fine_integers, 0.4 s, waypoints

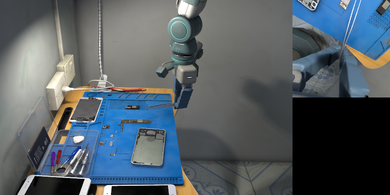R 310 442 32, 1 0 -100, 97 25 1, 1. Camera -560 527 527, 88 2 -47, 2 -100 1
30964,44159,3175,19131,24810,148,104

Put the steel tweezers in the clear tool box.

24213,54917,4245,12453,28083,896,8
